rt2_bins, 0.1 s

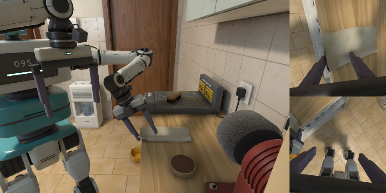R 366 72 213, 0 0 -100, 0 -100 0, 128. L 415 321 14, 33 32 -89, 63 62 46, 70. Camera 820 -72 408, -67 64 -37, 69 72 -1

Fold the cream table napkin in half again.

0 128 128 128 128 128 128 0 128 128 132 128 128 128 115
